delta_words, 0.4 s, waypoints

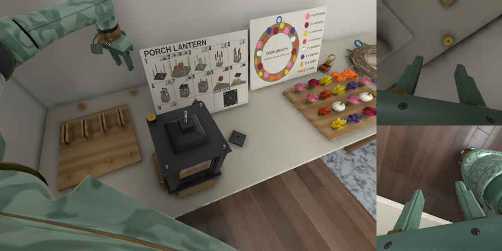R 428 372 -16, 0 100 1, -51 1 -86, 48. L -249 389 559, 0 99 14, -87 -7 48, 48. Base. Head 24 55. Camera 573, 0 82 57, 100 0 0

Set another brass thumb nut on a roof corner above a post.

R right 0 L left 21 down 112 away 37 tipaway 2 ccw 28 tipright 4 B500500500 E500499
